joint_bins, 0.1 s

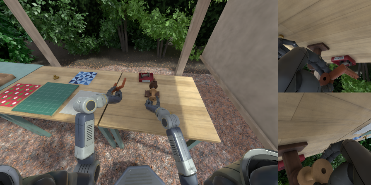R joints -14 -2 4 110 15 -42 -139, 544 -128 125, 99 -17 1, 14 75 -64, 47, tips 15 15 124, 24 77 125, 6 78 125, -10 42 56, -22 42 51. L joints 6 19 -8 116 29 -79 -161, 552 118 225, 98 -19 0, 10 53 84, 19, tips 14 -29 124, 23 -62 125, 7 -64 125, -10 -43 56, -22 -42 51. Torso joints 574. Base. Camera 114 -4 637, 70 -4 -71, -5 -100 0

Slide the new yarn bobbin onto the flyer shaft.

130 135 129 121 132 127 124 86 128 128 128 128 128 128 128 128 128 128 128 128 128 128 128 128 128 128 128 128 128 128 10 128 128 128 128 128 128 128 128 128 128 128 128 128 128 128 128 128 128 128
